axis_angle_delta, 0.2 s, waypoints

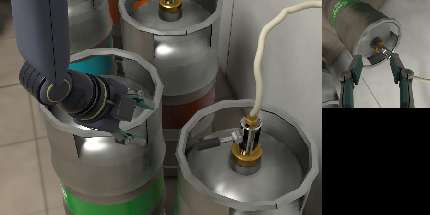R 420 300 746, 55 26 -79, 45 70 55, 48. Camera 310 -250 1357, 18 67 -72, 96 -27 -2

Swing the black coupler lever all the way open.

position: 1.8 1.0 -2.6; rotation: 0.51 -0.52 -0.69 14.6
